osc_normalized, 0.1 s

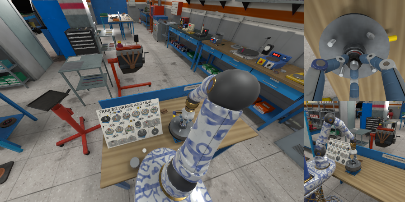R 349 -201 978, 0 0 -100, 75 -66 0, 23, tips 0 -20 147, 17 10 146, -16 9 146. Base. Head -15 46. Camera 18 129 1616, 67 -18 -72, -26 -97 0

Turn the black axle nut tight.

[0.000, 0.000, 0.000, -0.001, -0.001, -0.107, 0.88, 0.000, 0.000, 0.000, 0.000, 0.000, 0.000, 0.000, 0.000, 0.000, 0.000, 0.000, 0.000, 0.000, 0.000]
